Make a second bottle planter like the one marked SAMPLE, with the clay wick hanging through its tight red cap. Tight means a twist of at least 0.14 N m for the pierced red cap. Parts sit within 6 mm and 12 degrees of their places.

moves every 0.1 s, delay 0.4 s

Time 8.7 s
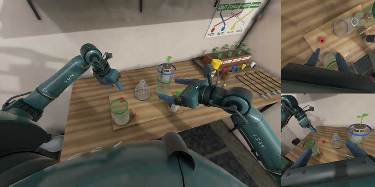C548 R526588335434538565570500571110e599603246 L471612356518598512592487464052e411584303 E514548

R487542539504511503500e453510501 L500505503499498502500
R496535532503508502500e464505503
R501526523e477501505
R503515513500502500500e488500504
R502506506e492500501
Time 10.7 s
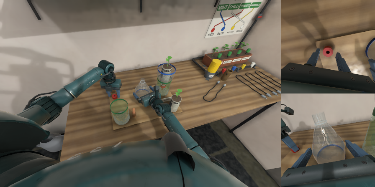C548 R504633375453526585588500548110e559608261 L460639368500600500599500486052e418586306 E514548

hold
hold
R500500500500500500477 L500500500500500500476
hold
hold
hold
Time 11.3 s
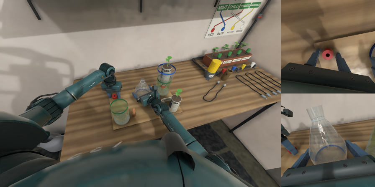C548 R503634377453526585588500548110e559607263 L460642368500600500599500486052e418587306 E514548

hold
hold
R500500500500500500496 L500494500500500500492
L500483499
L505470501500490500500
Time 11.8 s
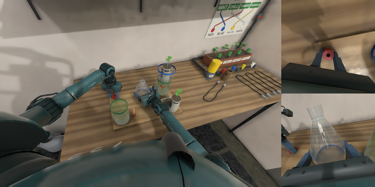C548 R503634376453526585588500548089e559607263 L460642368500600500599500486033e418587306 E514548

R500500500500500500496 L513461502500474500500e511498508
R500500500500500500490 L522459503500461500500e515493514
L526461504500454500500e514484519
R500500500500500500504 L522471504499462500500e510481517
L511487502499481500500
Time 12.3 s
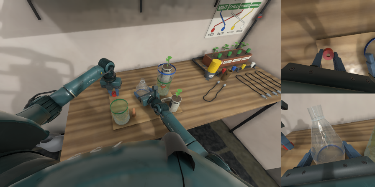C548 R503634376453526585588500548086e559607263 L462630368500600500600500504033e419585308 E514548

L503498500
R500500500500500500497
hold
L504496501500496500500
R500500500500500500490 L513488502500485500500e506490508
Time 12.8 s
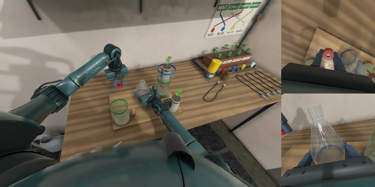C548 R503634377453526585588500548088e559607263 L471619369500600500586500551033e423580314 E514548

L525478503500472500500e512480516
R500500500500500500503 L535469504500462500500e518471521
L527477503500472500500e515478516
hold
hold
